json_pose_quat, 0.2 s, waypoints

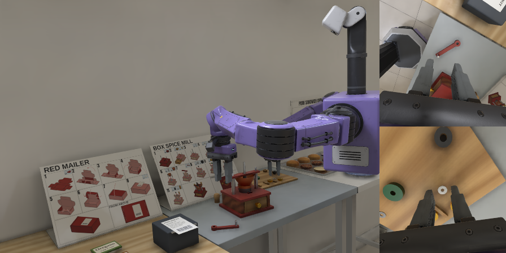R 478 -321 42, 0 0 -100, -86 -50 0, 30. L 430 315 204, -1 -2 -100, 99 -11 0, 34. Base. Camera -137 1360 568, 55 -82 -15, -84 -54 -7
{"right": {"position": [0.478, -0.321, 0.042], "rotation": [0.000, 0.867, -0.498, -0.003], "gripper": 0.030}, "left": {"position": [0.430, 0.315, 0.204], "rotation": [0.005, 0.746, 0.666, -0.008], "gripper": 0.034}, "base": [0.000, 0.000, 0.000]}

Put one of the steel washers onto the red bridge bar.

{"right": {"position": [0.478, -0.320, 0.035]}}
